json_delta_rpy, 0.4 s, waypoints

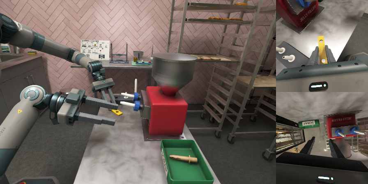R 613 -81 152, 97 -1 -24, 7 96 26, 62. L 580 202 18, 42 -49 -77, -76 -65 0, 29. Base. Camera 662 -536 440, 7 91 -40, 100 -6 4

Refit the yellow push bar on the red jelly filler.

{"right": {"position": {"x": -0.2, "y": 0.1, "z": -0.3}}, "left": {"position": {"x": -0.4, "y": -8.6, "z": 41.9}, "rotation": {"roll": 1.9, "pitch": -4.8, "yaw": -2.6}, "grip": 0.15}, "base": {"forward": 0.0, "left": -0.1, "turn_left": 0.0}}
